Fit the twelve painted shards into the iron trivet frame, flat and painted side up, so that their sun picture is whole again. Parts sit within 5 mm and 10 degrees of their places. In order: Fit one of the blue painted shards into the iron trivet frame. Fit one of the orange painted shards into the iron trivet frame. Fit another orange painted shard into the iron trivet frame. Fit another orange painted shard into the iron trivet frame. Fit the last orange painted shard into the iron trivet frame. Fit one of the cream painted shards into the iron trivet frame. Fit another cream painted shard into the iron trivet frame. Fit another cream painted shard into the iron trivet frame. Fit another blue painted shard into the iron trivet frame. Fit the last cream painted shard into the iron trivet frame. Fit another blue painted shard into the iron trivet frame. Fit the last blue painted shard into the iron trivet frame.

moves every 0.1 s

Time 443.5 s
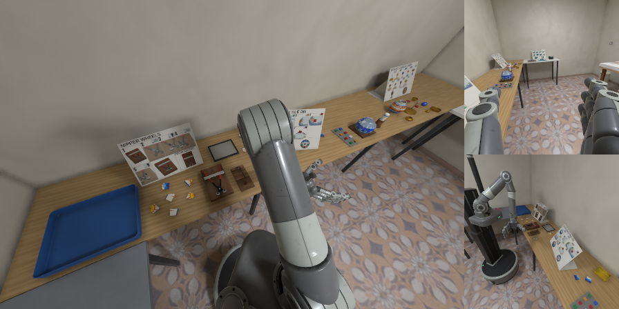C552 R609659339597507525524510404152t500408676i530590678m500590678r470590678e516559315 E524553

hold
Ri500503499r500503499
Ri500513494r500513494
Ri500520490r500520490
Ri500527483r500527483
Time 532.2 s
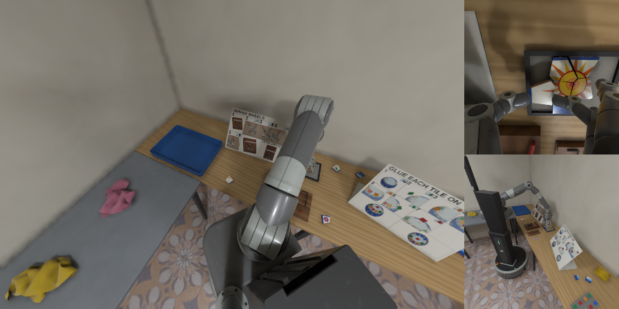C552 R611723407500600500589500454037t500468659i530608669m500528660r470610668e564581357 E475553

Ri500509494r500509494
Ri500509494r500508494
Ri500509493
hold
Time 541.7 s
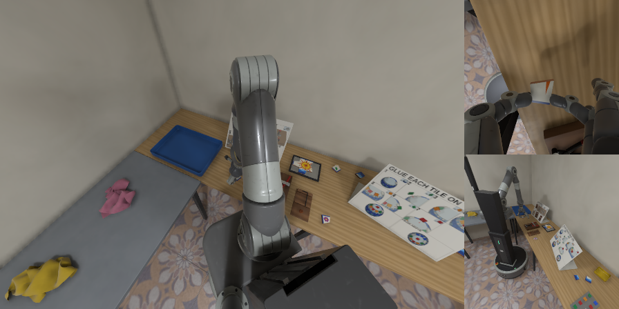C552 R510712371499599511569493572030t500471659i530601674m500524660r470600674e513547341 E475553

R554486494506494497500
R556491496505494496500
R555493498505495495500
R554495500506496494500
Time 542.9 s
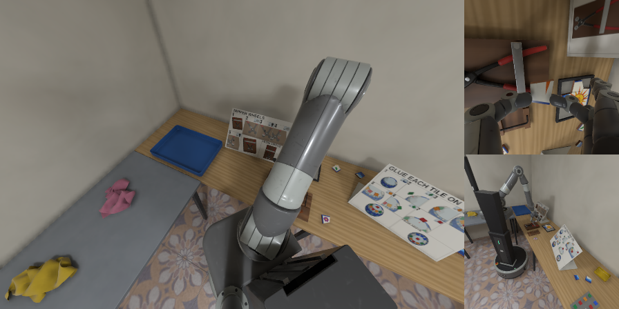C552 R586706376516595525545470584030t500471659i530599675m500524660r470599675e556547332 E475553

R558502514495495498500
R556504515494496500500
R553505515494497502500
R550505515493496503500
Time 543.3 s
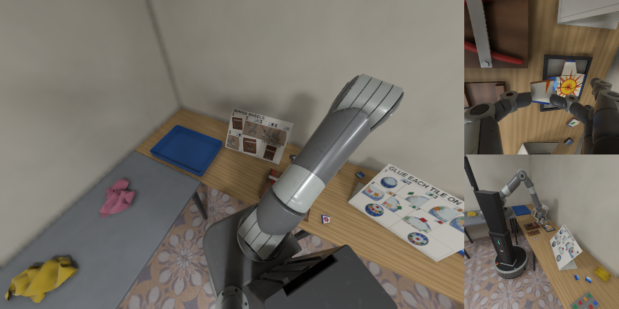C552 R611708382515597518539478589030t500471659i530599675m500524660r470599675e574555328 E475553

R546505515493496504500
R542507516494497504500
R539510516494497505500
R537512515494497505500
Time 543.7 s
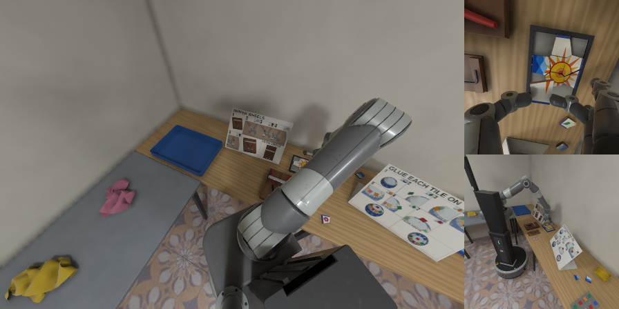C552 R628711388508599508535489593030t500471659i530599675m500524660r470599675e589570328 E475553

R533514513495498505500
R527517512496499504500
R519519510497500502500
R510518506499500501500
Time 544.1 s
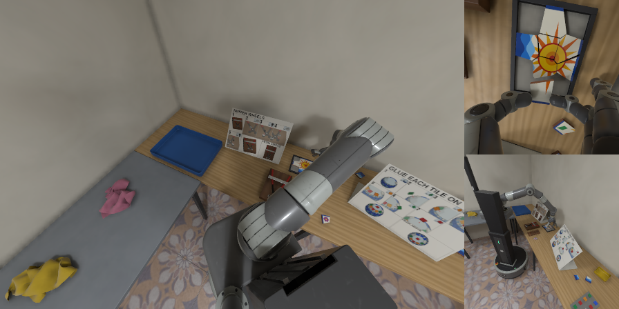C552 R642719394500600500533500594030t500471659i530599675m500524660r470599675e595588333 E475553

R504513502
hold
R500500500
hold
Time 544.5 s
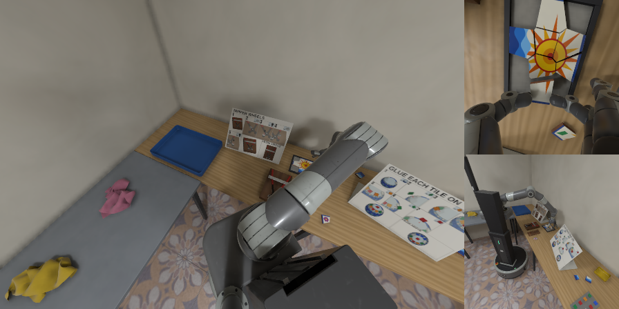C552 R643723395500600500533500594030t500471659i530599675m500524660r470599675e597591334 E475553

hold
Ri500508495r500508495
Ri500509495r500509495
Ri500509494r500509494
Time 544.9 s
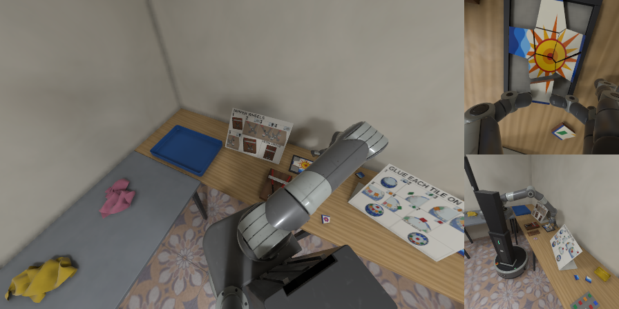C552 R643723395500600500533500594030t500471659i530607671m500524660r470607671e597591334 E475553

Ri500509494r500509494
Ri500509494r500509494
Ri500509494r500509494
Ri500507494r500507494
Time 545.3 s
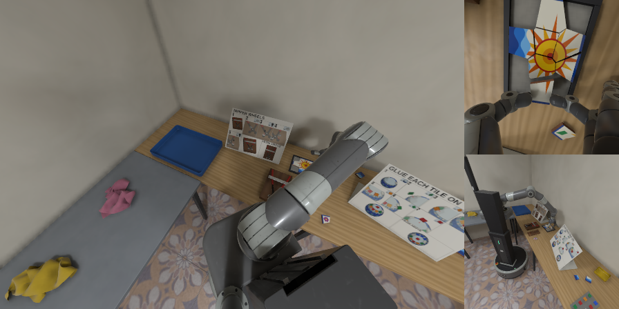C552 R643723395500600500533500594030t500471659i530617664m500524660r470617664e597591334 E475553

Ri500503497r500503497
hold
hold
R500503500499499500500
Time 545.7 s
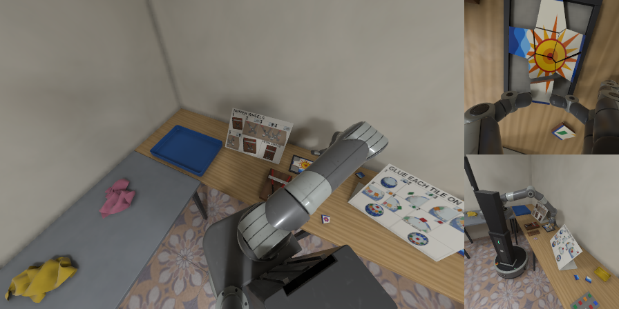C552 R643723395500600500533500594030t500471659i530615665m500524660r470615666e597591334 E475553

R501505501499498499500
R501506501
R500505500
R499505499
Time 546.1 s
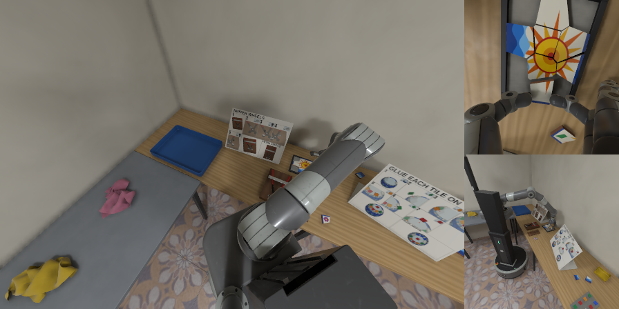C552 R644725395501600499531501595030t500471659i530614666m500524660r470614666e596593335 E475553

R499504499
R499503499
R499502499
R499502499
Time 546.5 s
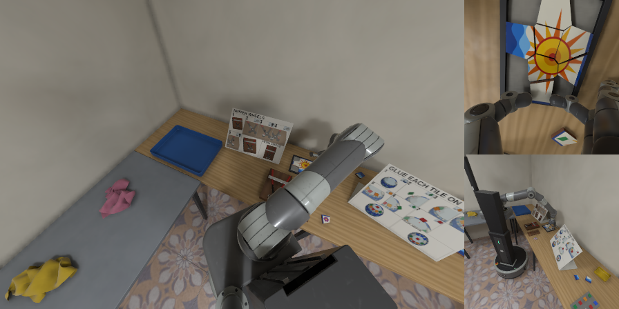C552 R643727395501600499531501595030t500471659i530614666m500524660r470614666e597594335 E475553

R499503499e503503498
R499504500
R500503500
hold
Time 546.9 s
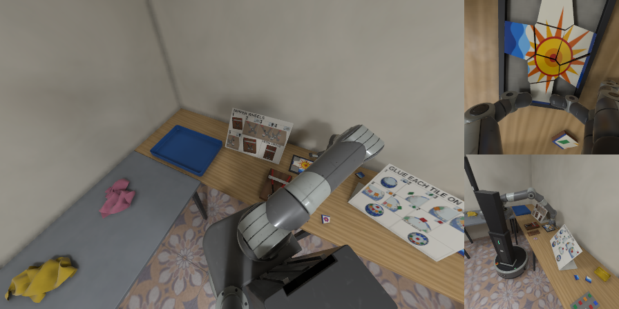C552 R643728394501600499531501595030t500471659i530614666m500524660r470614666e597595335 E475553

hold
Rt500508496i500503498m500488495r500503498
Rt500503499i500501499m500496499r500501499
Rt500499500i500501500m500501500r500501500
Rt500497500m500502500
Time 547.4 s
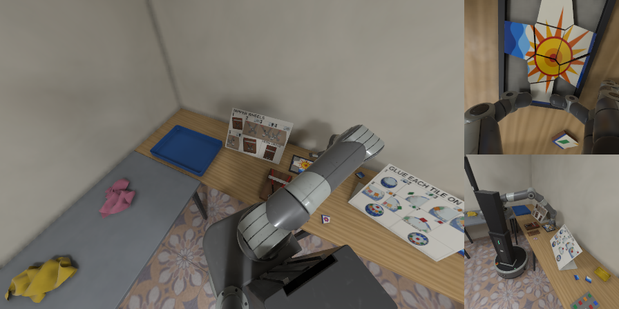C552 R643728394501600499531501595030t500471659i530614666m500524661r470614666e597595335 E475553

Rt500496500i500501499m500504500r500501499
Rt500496500i500504497m500506500r500504497
Ri500507495r500507495
Rt500499500i500507494r500508494
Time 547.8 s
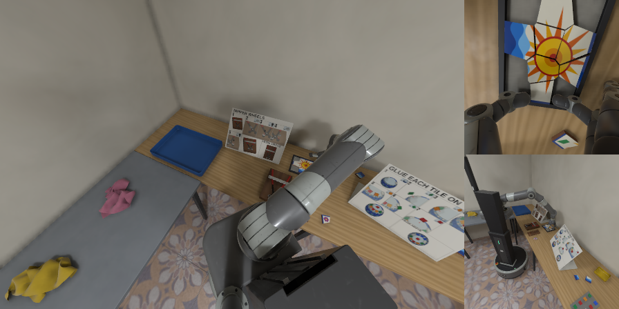C552 R643728394501600499531501595039t500467658i530618663m500530661r470618663e597595335 E475553

Ri500505495m500501500r500506495
Ri500505496
Ri500505496r500502498
Rt500501500
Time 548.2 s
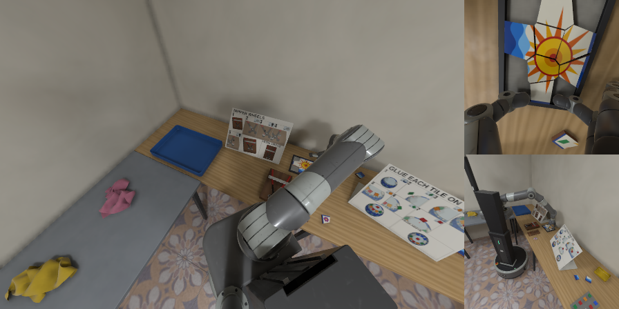C552 R643728394501600499531501595040t500467658i530620661m500530661r470623658e597595335 E475553

Ri500504497r500501499
hold
Rr500501499
R500499500t500498500m500502500
R500492499
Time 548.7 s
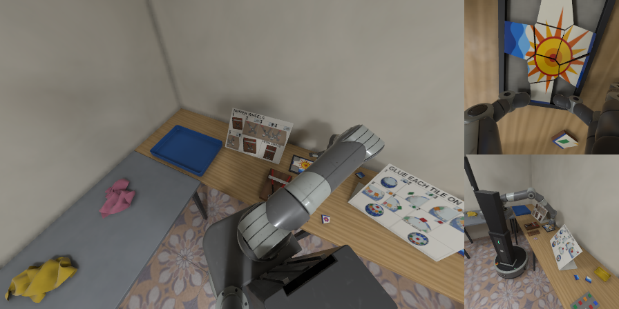C552 R643728394501600499531501595041t500467658i530624658m500531661r470624657e597595335 E475553

R499485497501500499500
R498480492504502496500
R496479487507505493500
R494481481509508491500
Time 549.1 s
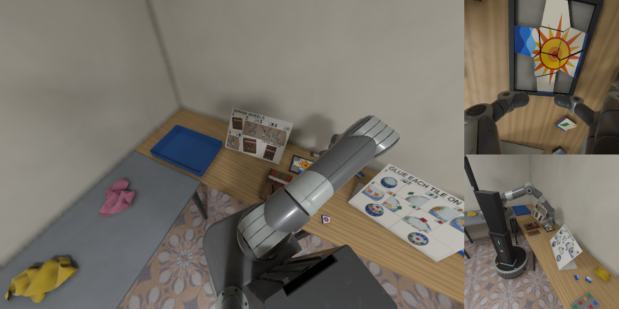C552 R642719390509599507536490593043t500466658i530624658m500532661r470625657e595583331 E475553

R493485476511511490500
R492488471512514491500
R491489466512518492500
R490491460511522496500
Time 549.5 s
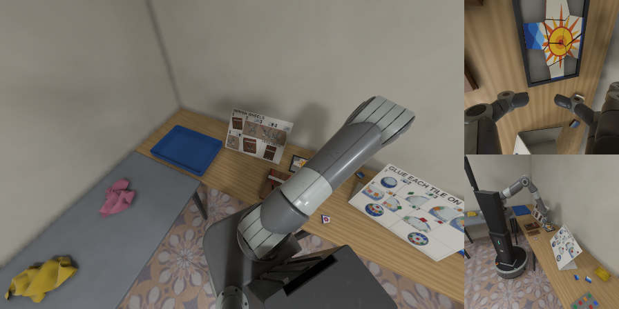C552 R639714379523595519552471580043t500466658i530624658m500532661r470625657e586565327 E475553

R489492454509525501500
R490495451506526504500
R490497450505527505500
R489498452504527505500
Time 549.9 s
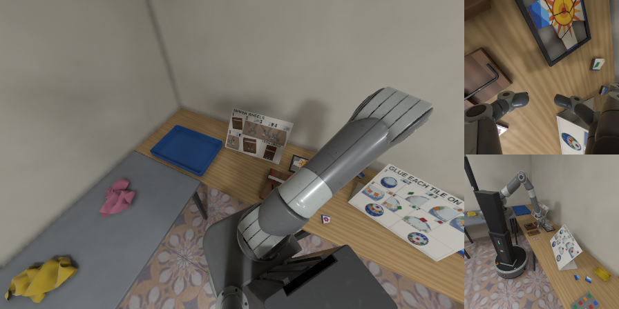C552 R634711355528594519583466544043t500466658i530624658m500532661r470625657e582556321 E475553

R490499451504526505500
R489500451505526505500
R489501451505527505500
R489502451504527504500
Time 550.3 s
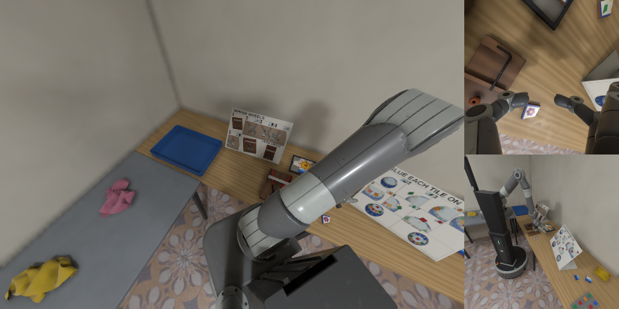C552 R630711333529595515595470504043t500466658i530624658m500532661r470625657e583552311 E475553

R489503452503526503500
R491504457503523503500
R492506464503519502500
R494509475502512501500
